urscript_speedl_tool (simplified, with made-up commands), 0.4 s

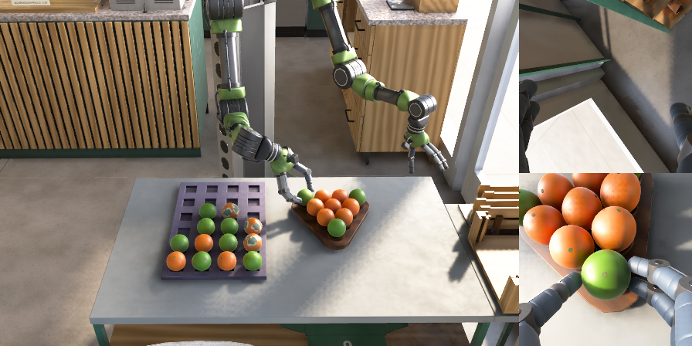R 123 961 1216, 52 76 -39, -71 13 -69, 45, tips 0 -32 145, 12 30 147, -12 30 147. L 599 1077 1506, 35 82 -44, -51 57 65, 126, tips 0 75 145, 12 -74 147, -12 -74 147. Camera 1781, -1 59 81, 100 1 0

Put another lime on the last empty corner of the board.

right: speedl(in_tool([0.023, 0.065, -0.088, -0.11, 0.01, 0.01]), a=5)
right: rq_move(135)
right: set_thumb([0.000, -0.018, 0.001])
right: set_index([0.000, 0.020, 0.001])
right: set_middle([0.000, 0.021, 0.001])
left: speedl(in_tool([0.000, 0.000, 0.000, 0.00, 0.00, 0.00]), a=5)
left: rq_move(0)
left: set_thumb([0.000, 0.000, 0.000])
left: set_index([0.000, 0.000, 0.000])
left: set_middle([0.000, 0.000, 0.000])
